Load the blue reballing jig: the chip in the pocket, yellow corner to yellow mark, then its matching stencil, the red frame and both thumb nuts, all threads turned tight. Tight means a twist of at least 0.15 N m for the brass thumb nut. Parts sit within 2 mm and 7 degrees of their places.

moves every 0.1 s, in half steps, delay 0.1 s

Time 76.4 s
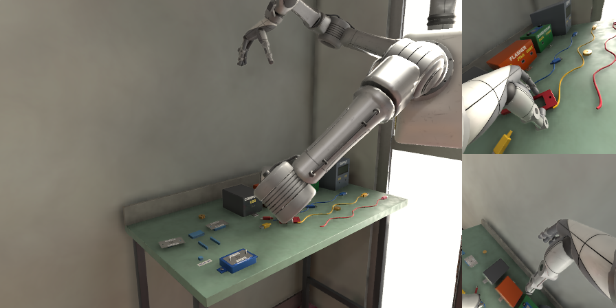C513 R525492565500600500419500558104t509490633i525612635m507613635r489613631e608465607 L553631533528596501498502400021t515476622i517424623m507452574r489457566e530564422

L502488499
L502486499m500500499r500498499
L503482500
L503480500
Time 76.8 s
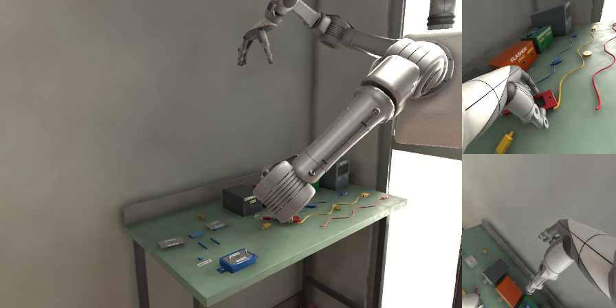C513 R525492565500600500419500558104t509490633i525612635m507613635r489613631e608465607 L553629533528596501498502400021t515476622i517423624m507452571r489456564e530563422

L503478500
L503480500
L503486500
hold
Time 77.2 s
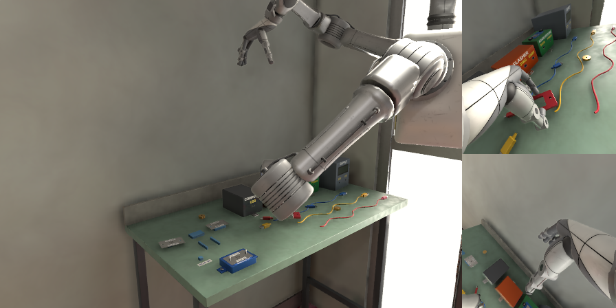C513 R525492565500600500419500558104t509490633i525612635m507613635r489613631e608465607 L553625533528596501498502400021t515476622i517423624m507452571r489455564e529562421

hold
hold
L499490496
L495482491500496500500
L491468484500492500500
